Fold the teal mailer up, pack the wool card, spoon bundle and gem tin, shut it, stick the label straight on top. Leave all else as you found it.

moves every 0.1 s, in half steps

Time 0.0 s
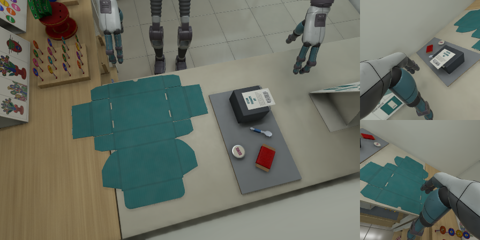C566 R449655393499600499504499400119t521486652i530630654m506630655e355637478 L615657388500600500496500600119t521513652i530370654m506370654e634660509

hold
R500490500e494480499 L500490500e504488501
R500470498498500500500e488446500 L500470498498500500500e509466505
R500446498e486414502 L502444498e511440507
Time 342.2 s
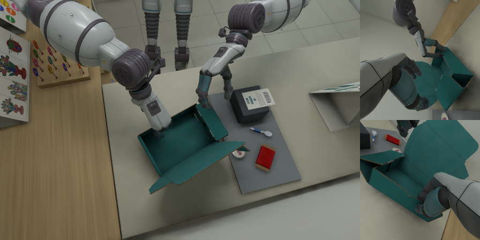C566 R486679321489599502556508418000t522549653i530567654m506567655e382599402 L536651335514576437582527551069t521487653i530397654m506397654e633634457

R488534520480500484500 L510500498510520514500t500496500m500503500
R488536518480500486500 L510502498510520514500t500496500i500505500
R488534520480502488500 L510502498508520514500t500500501i500501500
R488524530486510492500e469538538 L508504498508518514500t500498500i500502500m500501500
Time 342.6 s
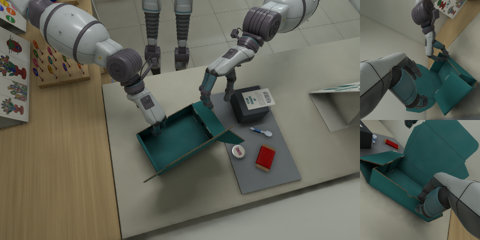C566 R483686325499599489556491418000t522549653i530567654m506567655e373608411 L537652335498580440585532541061t521483653i530402654m506400654e640624457

R487510540494518496500 L510500498510518514500t500501500i500499500
R487500544498524498500 L510500496510520514500
R489504546500526500500 L510504496508520514500
R491502544500526500500 L506510498508518512500
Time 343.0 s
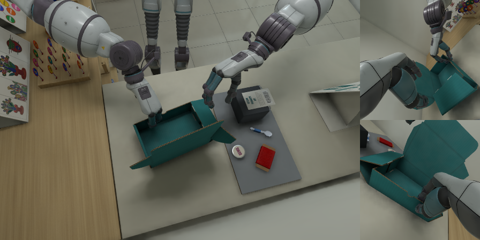C566 R481687333499599486543487411000t522549653i530567654m506567655e369614417 L538652334483583446587538531062t521483653i530401654m506401654e644615456

R491500542500526500500 L502514498508518512500
R491500542502526500500e498520512 L500518498508518512500
R491502540502526502500e502516508 L498522496508516512500
R495502538500524502500e506518506 L496522498508516512500
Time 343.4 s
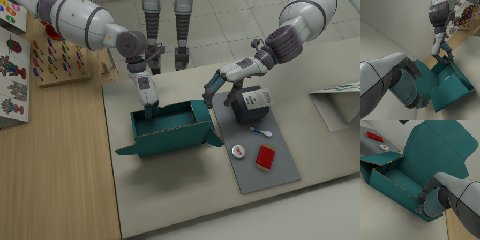C566 R478687342497599486526487404000t522549653i530567654m506567655e368619420 L538655334470583453587544523062t521484653i530401654m506401654e642618455

R498500534500522502500 L496522498508518512500
R498502534502522502500t502522491m500490495 L496522498508518512500
R498502528502522500500 L498522498508516510500
R498500518500514500500 L498520498508516510500
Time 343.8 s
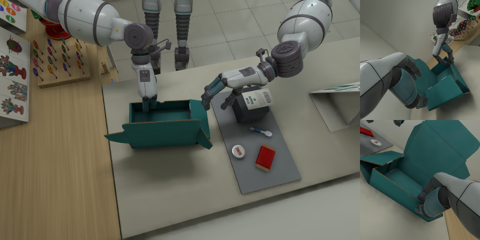C566 R478687348495599487512488402000t521549653i530567654m505566655e369623422 L537659335459582461585550516062t521484653i530401654m506401654e637626454

L496520498508516510500
L496524496508516512500
L496522496506516510500e472522482
L498514498504510506500
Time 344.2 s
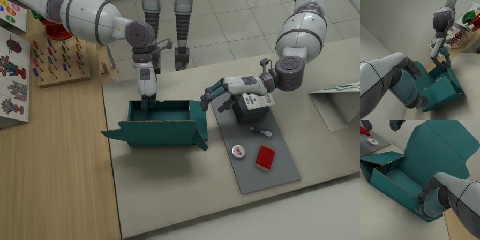C566 R477687349494599487508487401000t521549653i529567654m505566655e370624422 L536664334447580471582557508062t521484653i530401654m506401654e631633450

hold
hold
hold
hold
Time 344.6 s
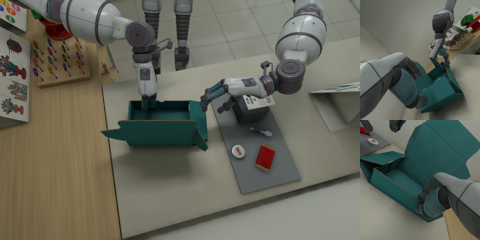C566 R477687349494599487508487401000t521549653i529567654m505566655e370623422 L536664334446579472581558507062t521484653i530401654m506401654e630633449

hold
hold
hold
R500504500t502526489i500485493m502490495 L494536494502506498500t500498500i500502500m500502500
R500510500t503528487i500483492m502489494 L488572490502510498500t500497500m500501500
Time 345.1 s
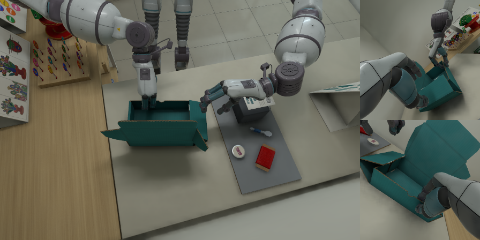C566 R477687349494599487508487401000t521550653i530567654m506566655e370623422 L535669334446580474582557505061t521483653i530402654m506402654e629633449

Rt503529487i499482492 L480590490502510498500t501492500i500505500m500503500
L478574492500506500500t500498500i500502500e466530486
L474554494498502502500t500498500i500502500
L472536496496498502500t500494499i500504500m500503500
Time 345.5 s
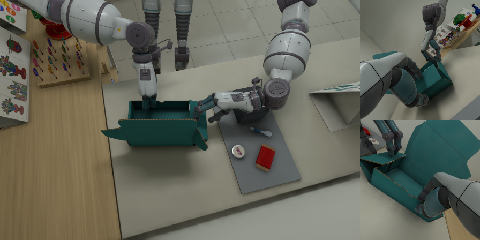C566 R478688349494599487508487401000t521550653i529567654m506566654e370624422 L530683333444579476581558502054t522479653i530405654m506404654e621641445

L468518498496496504500t500498500i500502500
L466506496496496504500t500497500i500502500
L460496489492494506500t500489498i500508499m500505499
L456488483490492504500t501478496i500514498m500508499
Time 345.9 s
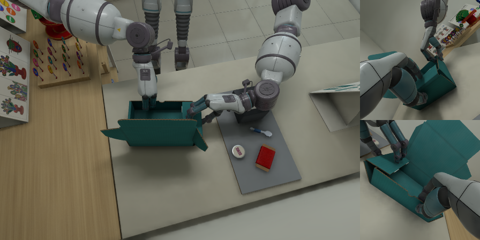C566 R478688349494599487508487401000t521550653i529567654m506566654e370624422 L523684331443576471580561502041t522471652i530412654m506409654e617645445

L464494488488492492500t502474494i500516497m500509498
L474502490486492478500t501485497i500508499m500504499e516474488
L484508494484492468500t499513503i500492502m500499501
L486510496484492464500t500517504i500490503m500498502
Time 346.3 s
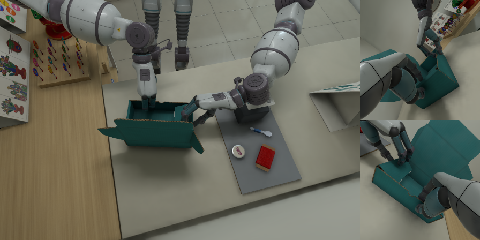C566 R477688349494599487508487401000t521550652i528568654m506566654e370624422 L519684328457581461588547502028t521464652i530417654m506413654e619641444

L488518498487494462500t500518503i500490502
L492516496486494462500t500504501i500498500
L494516494484494466500t500495500i500502500
L500520494484494472500t501488498i500507499m500502499
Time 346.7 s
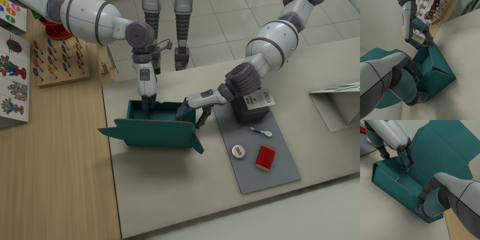C566 R477688349495599487508487401000t521550652i528568654m506566654e370624422 L518687327480585451597524502039t521471654i530409655m506413655e623633439

L504524494482496474500
L506526492482498476500
L504518490482498478500t500498500
L502516492482496480500
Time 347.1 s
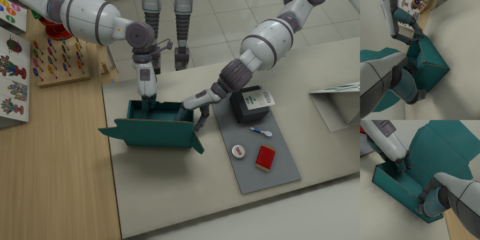C566 R477688349495599487508487401000t521550652i528568654m506566654e370624422 L519691325495580441600508502028t522463652i530415654m506415654e623632438

L502516496484498486500t500498500i500503499
L504514498488498492500t500497499i500504499m500501500
L504510498490500496500t500496499i500504499m500502500
L504510498490500496500t500496499i500504500
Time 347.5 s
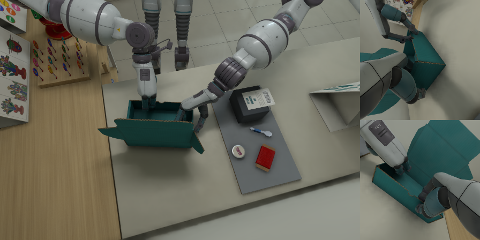C566 R477688349495599487508487401000t521550652i528568654m506566654e370624422 L520693325500575434600502502023t522460651i530418653m506416654e622634439

Rt502528488i500480491 L504512498490500498500t500496500i500504500m500502500
L504512498490500498500t500495499i500505499m500502499
L504512498490500498500t500495499i500505499m500503500
L504510498492500498500t500494499i500506499m500503500
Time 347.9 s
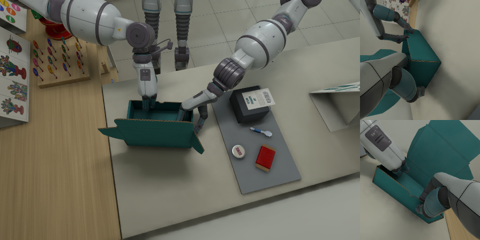C566 R478688349495599487508487401000t520550652i525567654m506566654e370624422 L520695324501570429600501502014t522455650i530421653m506419653e622636441

L502508498494498498500t500495499i500506499m500503500
Rt504528488i504479491m500489495 L502504498t500495499i500507499m500503500
Lt500495498i500507498m500504499
Lt500494498i500508498m500504499
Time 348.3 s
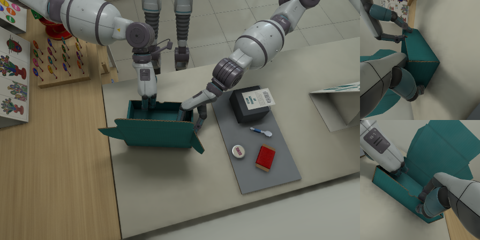C566 R477688349495599487508487401000t521550653i529568654m505566654e370624422 L520696324502569428600500503007t522451650i530424653m506422653e622638443

Ri500481491m502490495 Lt501493498
L502502498t501493498i500508498m500503499
Lt501491498i499508498m500503499
Lt501490497i499509497m500504499
Lt501489497i499510497m500505499
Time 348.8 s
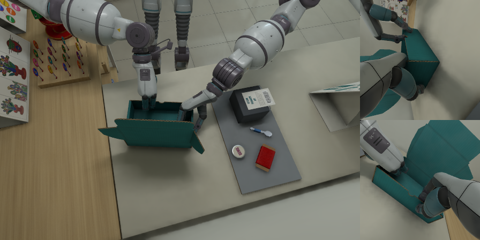C566 R477688349495599487508487401000t521550652i527568654m506566654e370624422 L520696324502569428600500503005t522449650i529425653m506423653e622638443

Lt501488496i500512497m500506499
Rt502526489i502482492 L500504496498502500500t502487495i500513496
Rt501520492i502485494m500492496 L498510494490504500500m501506498
Rt500516494i501488496m500494497 L496518492480504500500t501490496i500510497m501505498
Rt498514495i499491497m500495498 L494524494474506500500t501493498i500508498m500504499
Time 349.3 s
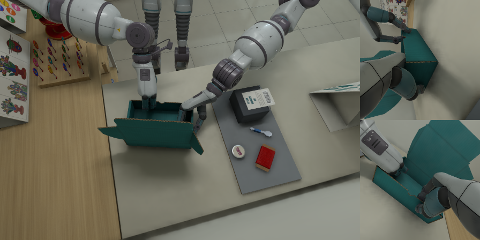C566 R477688349495599487508487401000t522550653i531568654m506566654e370624422 L520696324501566425600501501004t522450650i530426653m506424654e622639444

Rt498512496i499492497 L494528494474506500500t501494499i500506499m500503499
Rt498511496m500496498 L498530492t501495499i500504499
Rt498510496i500493497 L500532492486504498500m500501499
Rt498509497m500497499 Lt501494498i500503499
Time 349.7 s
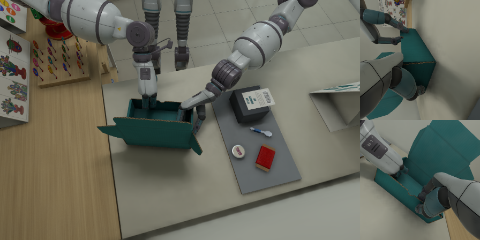C566 R478688350495599487508487401000t522549653i530568654m506566654e370624423 L519696323499560420600501499006t522453652i530428653m506426653e621639444

Lt501495498i500502499
hold
Rt498509497 Lm500500501
Ri499494498 Lt501494499
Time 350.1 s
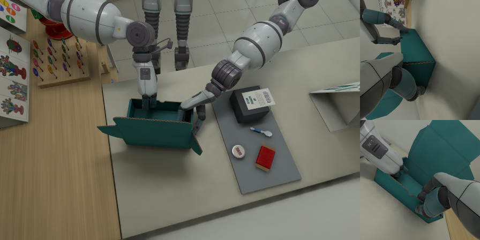C566 R478688350495599487508487401000t522549653i530569654m505566655e370624422 L519696323499560420600500499006t521454652i530428653m506426653e622639443

hold
Rt498508497
Rt498506498i500495498m500498499 L500526492484502500500t501493498i500503499m500501499
R498502494t500502500i500498500m500499500 L500520492490504500500t501490497i499505499m500502499
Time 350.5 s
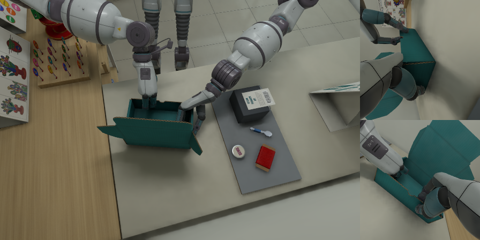C566 R478688350495599487508487401000t522549653i529569654m505566655e370624422 L519696323499560420600500499006t521454652i530428653m506426654e621639444

R498498494t500499500i500501500m500501500 L500516492496506500500
L500508490500506500500i500505499
Ri500501500m500501500 L500502492504506500500t503490497m500502500
R500500496t499500500i500501500m500502500 L500498494508506500500t503490497i500506498
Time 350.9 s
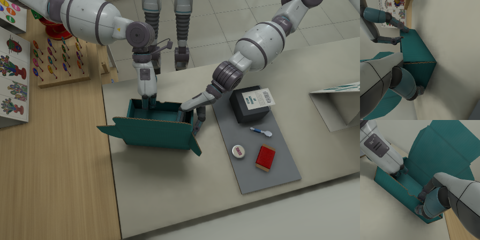C566 R477687349494599487508487401002t522547653i530570654m505567655e370624422 L519696322498564423600500497005t520453652i530428654m506427653e623634440

Rt500497500i500503500m500503500 L500494498510504500500
Rt500493500i500507500m500508500 Lt502490497i500507498m500503499
Rt500491500i500509500m500511500 L498498502504502500500t501492498i500506498m500502499
Ri500506500 L498502502t501494499i500504499
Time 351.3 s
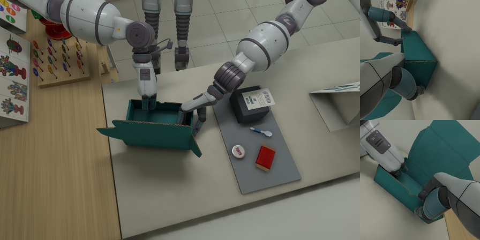C566 R477687349494599487508487401014t522541653i530576654m505574655e370624422 L519696322496568427600500495005t521453652i530428654m506427654e623630437

R500500502
R500482502
R500460500e494478490 Lt500493498i500506499
R500444500e494470486
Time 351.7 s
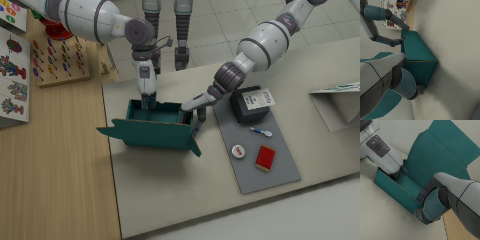C566 R478683349495599487508487401021t522537653i530579654m505579655e369622421 L519695322496568427600500494005t521453653i530428654m506427654e623630436

R500446500502498502500t500502500i500499500m500498500
R506456496502492502500t500505500i500496500m500494500
R514464486500482504500
R522474476498472504500t500505500i500496500m500494500
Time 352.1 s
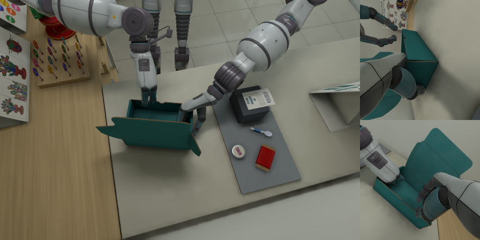C566 R479673348494599486514487402014t522541653i530576654m505575655e368616419 L519695322496568427600500494005t521453653i530428655m506427654e623630436

R528482470498464506500t500504500i500496500m500494499
R528486468498462506500t500504500i500496500m500494499e502466480
R530488470500460506500t500504500i500496500m500494500e504462478
R530490470500460506500t500504500i500495500m500496500e506464480
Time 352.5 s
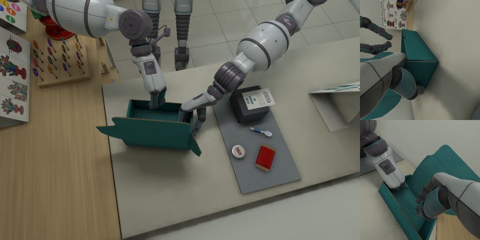C566 R485669342492598483540488409003t522546653i530571654m505568654e369610415 L519696322496568427600500494005t521453653i530428655m506427654e623630436

R532492470498460506500t500504500i500495500m500497500e508468480
R532494470498460506500t499504500i500495500
R532496470498460504500t500501500i500499500
R534496468498460504500t500505498i500497498m501498499
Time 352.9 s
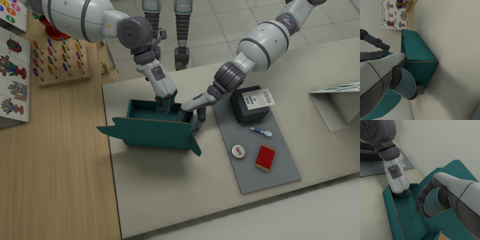C566 R491667336493598480564489424000t521550653i530567655m505565654e372603410 L519696322496568427600500494005t521453653i530428655m506427654e623630436

R534500470498460506500t501511496i500493497m501496498
R536502472498460506500t501514495i500491497m501495498
R536504474500460506500t501506498i500495499m500499500
R536504472500460506500t500501500i500498500m500501501e534458466
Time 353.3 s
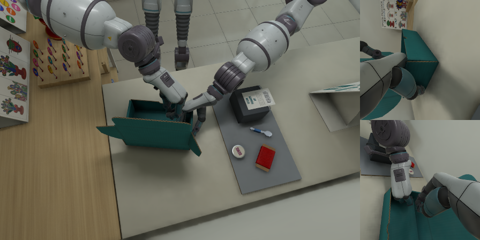C566 R499668330494597477583492445000t521552652i530566654m506562653e378597404 L519696322496568427600500494005t521453653i530428655m506427654e623630436

R536502472498460506500t500501500i500499500
R534502472498460506500t500501499
R536504474500460506500t500501499
R536506472500460506500
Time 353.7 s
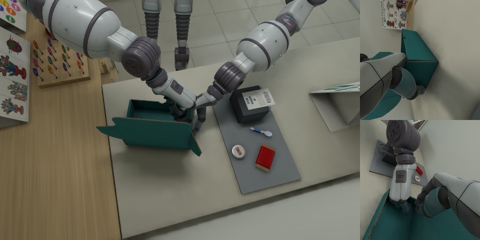C566 R506668324496596474596496471000t521551652i530566655m506563654e387590398 L519696322496568427600500494005t521453653i530428655m506427654e623630436

R540510473498462506500t500502500 Lt499492498i499506498m500502500
R554520469498470504500
R566528465500478502500e582524473
R548524475e560516481
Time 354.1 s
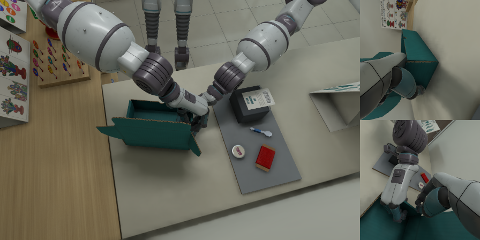C566 R517672318499596473600499493000t521551653i530566655m506563654e401592393 L518696322496568427600500494005t520453653i529428655m506427654e623630436

Re524504492
hold
R496498504498500500500
hold
